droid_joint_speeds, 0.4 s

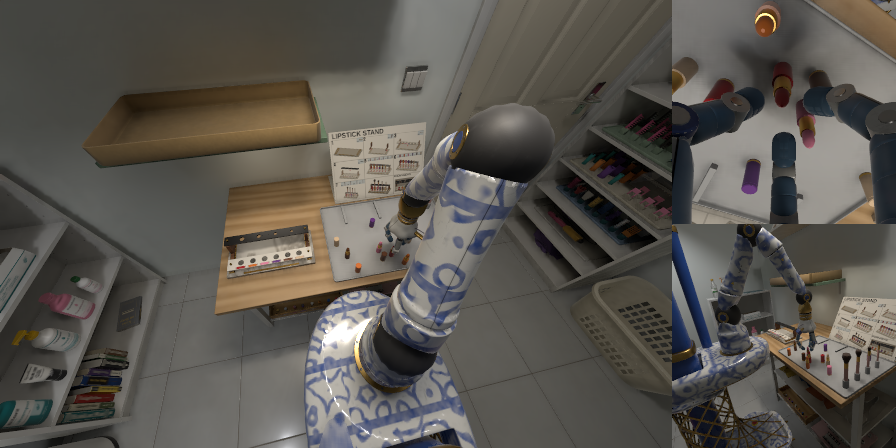R joints 37 23 12 129 -10 29 -107, 377 -153 95, 1 0 -100, 0 100 0, 31, tips 0 -24 147, 21 12 147, -20 12 147. Torso joints 504. Base. Head -11 54. Camera 13 136 770, 58 -12 -80, -20 -98 0

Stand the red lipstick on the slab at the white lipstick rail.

[-0.01, 0.03, -0.01, -0.01, -0.01, -0.02, 0.01, 0.78, 0.000, 0.000, 0.000, 0.000, 0.000, 0.000, 0.000, 0.000, 0.000, 0.000, 0.000, 0.000, 0.000, 0.00, 0.00]
